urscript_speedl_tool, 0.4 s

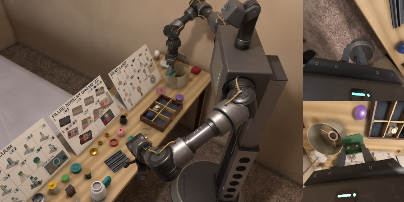R 147 1192 1488, -1 100 0, -32 0 -95, 45. L -31 1278 731, 0 100 0, -1 0 100, 20. Base. Camera 1410, 1 71 70, 100 -1 0

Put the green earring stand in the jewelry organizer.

speedl(in_tool([-0.010, 0.216, 0.063, 0.00, 0.00, 0.42]), a=5) # right
rq_move(164) # right
speedl(in_tool([0.000, 0.000, 0.000, 0.00, 0.00, 0.00]), a=5) # left
rq_move(209) # left
set_base([0.000, 0.000, 0.000])
